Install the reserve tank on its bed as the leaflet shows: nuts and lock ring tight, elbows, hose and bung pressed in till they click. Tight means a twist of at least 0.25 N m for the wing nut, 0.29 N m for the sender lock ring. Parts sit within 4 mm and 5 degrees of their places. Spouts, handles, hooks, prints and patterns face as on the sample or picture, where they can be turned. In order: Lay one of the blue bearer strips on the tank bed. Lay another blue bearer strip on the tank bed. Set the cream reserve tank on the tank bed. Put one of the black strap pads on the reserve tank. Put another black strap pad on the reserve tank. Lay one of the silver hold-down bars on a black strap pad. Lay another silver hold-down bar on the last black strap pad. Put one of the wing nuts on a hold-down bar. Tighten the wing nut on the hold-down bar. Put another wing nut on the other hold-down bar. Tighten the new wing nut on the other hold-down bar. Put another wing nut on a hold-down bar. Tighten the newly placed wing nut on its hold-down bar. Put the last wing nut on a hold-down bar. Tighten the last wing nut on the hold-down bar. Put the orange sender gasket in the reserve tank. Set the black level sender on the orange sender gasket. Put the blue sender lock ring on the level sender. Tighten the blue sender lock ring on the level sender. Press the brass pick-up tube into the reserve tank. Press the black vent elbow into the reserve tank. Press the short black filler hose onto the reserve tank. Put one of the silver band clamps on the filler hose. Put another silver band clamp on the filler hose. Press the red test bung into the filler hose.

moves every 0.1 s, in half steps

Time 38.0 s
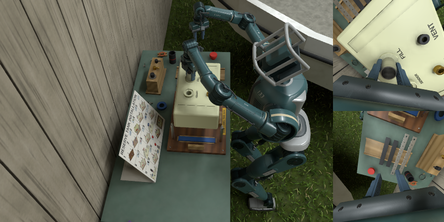C551 R528827655500600500408500461039e598800656 L510818564499600500554501416038e542778498

hold
L505492496
hold
hold
L505490493492500496500
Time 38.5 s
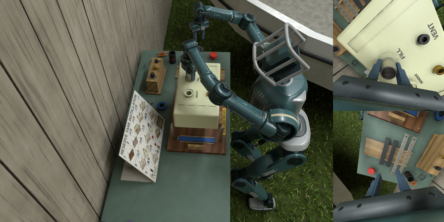C551 R528827655500600500408500461039e598800656 L510818564500600500554500416038e542779498

L507490492
hold
hold
L505492493
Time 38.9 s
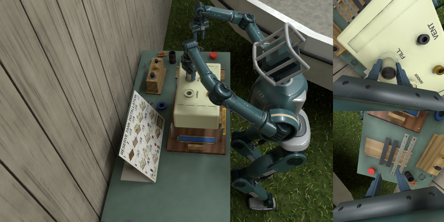C551 R528827655500600500408500461039e598800656 L510818564500600499554500416038e542779498

L505496493
L503500495
L505510496
L505522496
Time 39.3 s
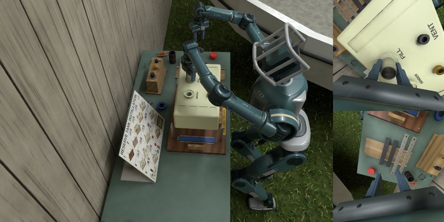C551 R528827655500600500408500461039e598800656 L510820564500600500554500416038e541779497

L505534493
L505540493e492512483
Re499498496 L503544495e493514485
L505546496e497520493
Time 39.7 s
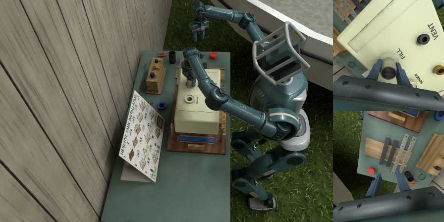C551 R528826655499600500408500461039e598799656 L510830563499600501554501416038e537782493

L503548497e499526498
L503544497e499522498
L503544497e502522499
L503542497e503522500
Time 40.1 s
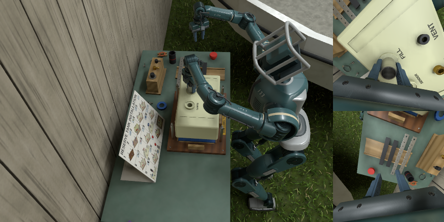C551 R528827655500600500408500461039e598800656 L510843563499600500554501416038e535788492

L504534499e503518500
L505526496e503516500
L503518497e506512501
L503516497e507510502
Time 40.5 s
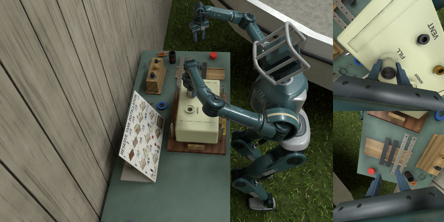C551 R528827655500600500408500461039e598800656 L510851563499600500554500416038e534792492

L504512499e506506501
L503510497e506506501
L503504497e507504502
L503502497e507504502
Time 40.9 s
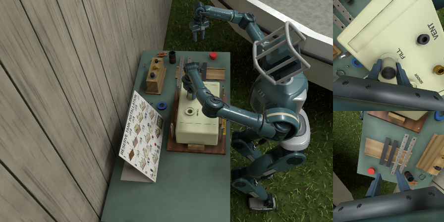C551 R528827655500600500408500461039e598800656 L510855563499600500554500416038e534794492

Le504500499
hold
hold
L503490497495498497500
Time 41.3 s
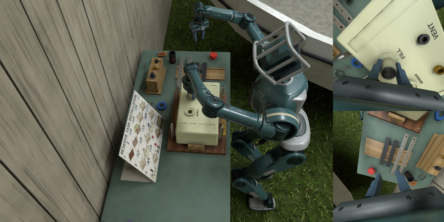C551 R528827655500600500408500461039e598800656 L510856563500600499554500416038e534794492

hold
hold
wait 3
L503488497
hold
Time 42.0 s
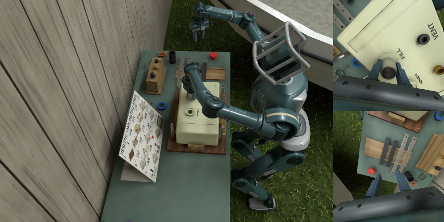C551 R528827655500600500408500461039e598800656 L510856563499600500554500416038e533794492

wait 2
L503490497
L503492500
L503494500492502496500
L502496499
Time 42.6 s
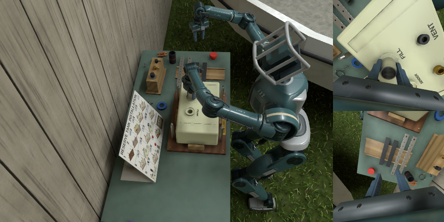C551 R528827655500600500408500461039e598800656 L510856564499600499554500416038e534794493

L500498497
L500500497495500497500
L503500497496500498500
L503500497497500500500
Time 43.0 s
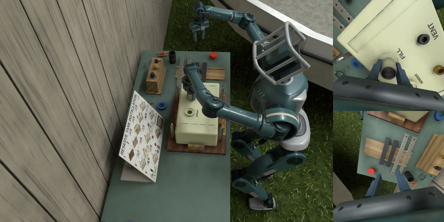C551 R528827655500600500408500461039e598800656 L510858564499600499554500416038e534795493

hold
L500500500
hold
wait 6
L500490500493500495500
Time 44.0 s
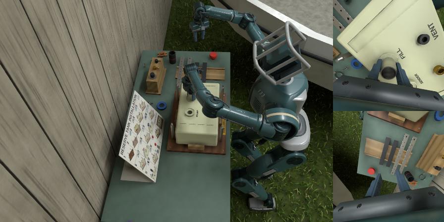C551 R529827655499600500408500461039e598800656 L510858564500600499553500415038e534795493

hold
hold
hold
L500490500
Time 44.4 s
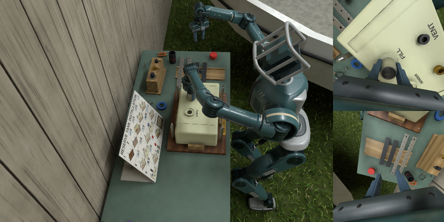C551 R528827655500600500408500461039e598800656 L510858564500600499553499415038e534796494

hold
hold
hold
hold
L504500499501500502526
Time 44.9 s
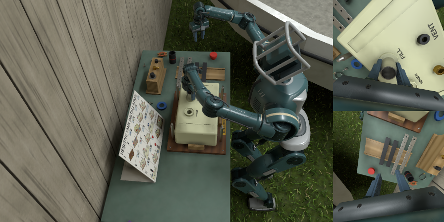C551 R528826655500600500408500461039e598800656 L510858564500600499553499415038e534796494

hold
hold
hold
hold
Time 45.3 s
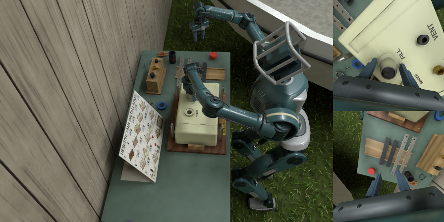C551 R529827655499600500408500461039e598800656 L510858564499600500553500415064e534795493

hold
R502504499500502500500 L502498499501500502500
R502514496500504500500 L502490499504498505500
R504532492500508500500 L500468497
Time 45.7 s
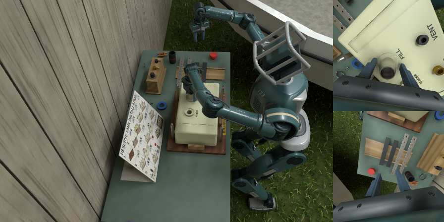C551 R529828655500600500407500462039e599800657 L510857564498600501553502415064e533795492

R506550488500514500500 L500442497
R509568482500518500507 L501424492
R511582478500522500500 L498420478500498500500
R512590477500522500500 L496432457500494500500
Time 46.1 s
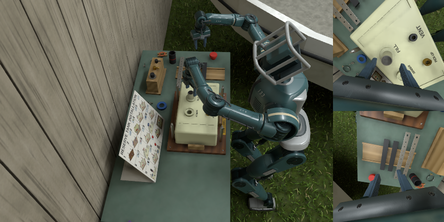C551 R530842651500600501403500474046e603805658 L510842562497600501554503416064e534787490

R511592478500524500500 L493452434500490500500
R511590478500524500500 L492470414499486498500
R511590476498524501500 L492484398499484498500
R511588476498524501500 L492492391499482498500
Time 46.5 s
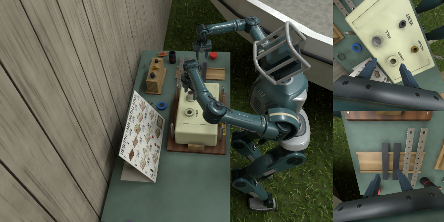C551 R532861647500600501400500492046e607809659 L509835544497600501562502421064e533783473

R512590477500524500500 L490492389499482498500e510488397
R511584478500522500500 L490492389499482498500
R511574481500518500500 L490494389499482498500
R506558485500514500500e494506499 L490494389499484498500
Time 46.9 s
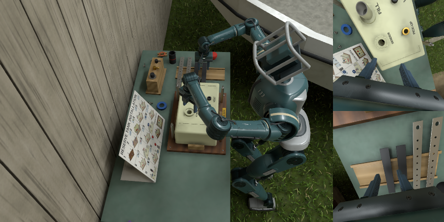C551 R535879642500600501400500508046e607813659 L507833520498600501572502431064e536781451

R504540489500510500500e494500499 L490494389499484498500
R503520495498506501500 L490492389499482498500
L490492389500482500500
L492492391500484500500
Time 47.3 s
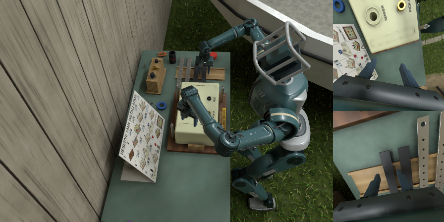C551 R536885641500600500401500513046e606813659 L505832496498600501580502440064e543783431

R500500500 L490494392499484498500e544508431
L490494392497482500500
L492492391497482500500
L490492389499482498500
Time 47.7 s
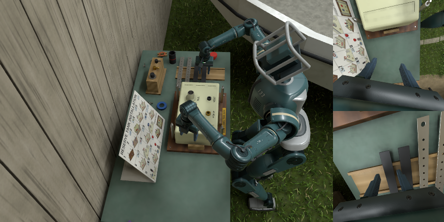C551 R536885641499600500401499513046e606813659 L504831473499600500587501451064e553786417

L490492389499482498500
L490492389499482498500
L490494389499484498500e541512465
L490494389498484501500
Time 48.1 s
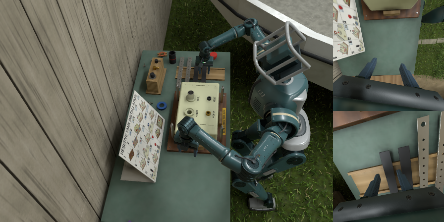C551 R536885641499600500401499513046e606813659 L502829452500600500592500462064e562790408

L490492389498482501500
L491492397499484498500
L492494411499486498500
L495496430499488498500
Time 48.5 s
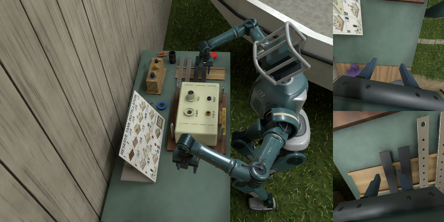C551 R536885641499600500401499513046e606813659 L501828427501600500597499474064e568793403

L495498453498492501500
L496498473498496501500
hold
hold
